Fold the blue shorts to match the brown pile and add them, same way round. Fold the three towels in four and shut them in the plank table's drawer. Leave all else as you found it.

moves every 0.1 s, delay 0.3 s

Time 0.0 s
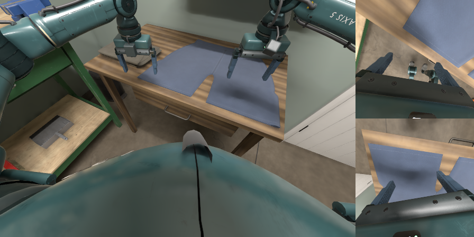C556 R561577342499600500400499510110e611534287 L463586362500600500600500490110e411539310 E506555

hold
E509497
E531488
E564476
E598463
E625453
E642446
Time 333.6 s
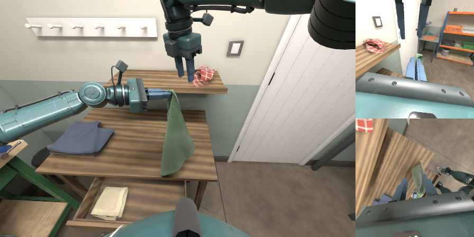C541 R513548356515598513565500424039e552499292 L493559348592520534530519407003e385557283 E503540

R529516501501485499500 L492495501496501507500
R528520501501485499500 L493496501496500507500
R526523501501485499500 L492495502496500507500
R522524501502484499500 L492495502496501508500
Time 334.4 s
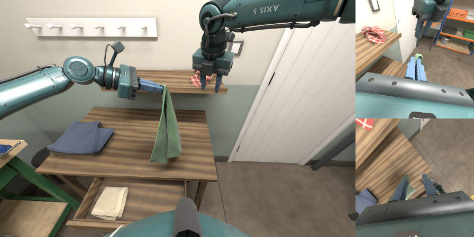C541 R533562357511597523590501456039e577499290 L486555349586541529526514404003e384546284 E503540

R499523498506483501500 L493496503494501509500
R498523496506483501500 L495496503494501509500
R497524495507482501500 L495497503495500509500
R497524494507482501500 L495497502495500509500
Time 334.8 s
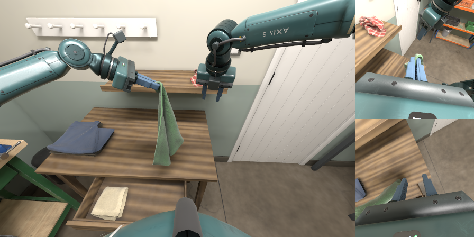C541 R533572356504595532598503479039e583502289 L483553350581553525524510403003e387542286 E503540

R498524493506482501500e519513499 L495497502495501509500
R498524493506482501500e521519501 L496497503495501509500
R497523493507482501500e520519500 L497498503494500509500
R497522493507482501500e518520500 L497498502494500509500
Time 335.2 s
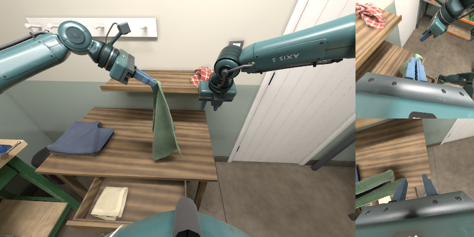C541 R532582354494591541600504506039e590506289 L481552351573565520522506403003e390537290 E503540

R497521493507481501500e520523499 L497498501495501509500
R497519494507481501500e518523499 L498498502497502510500
R498517496507482501500e515519498 L499499502498502510500
R497515498507483502500e516521497 L499499501498503510500
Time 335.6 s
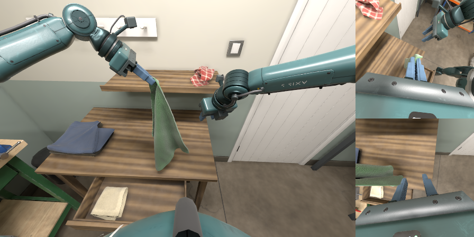C541 R531591351481586547594503533039e599514289 L480551352564576514521501402003e395532294 E503540

R496513498507484504500e519526495 L498499501498503510500
R496512499507485507500 L498499502499503510500
R496511500506485509500 L498499502499503510500e513487505
R494510500506485509500 L498499501499503510500
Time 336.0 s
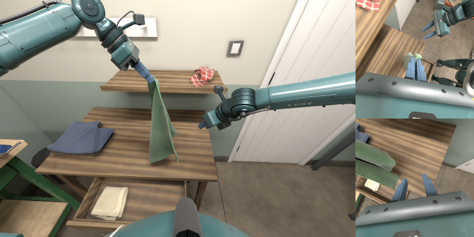C541 R529598350466580549583501556039e606524287 L479551353552585510517500402003e401527297 E503540

R493509500506486509500e511519495 L498499501499503509500
R493509499506486509500e509521496 L499500501499503509500
R494508499506487509500e508522496 L499500502499502509500
R493506500506488509500e510530494 L499499501499502509500
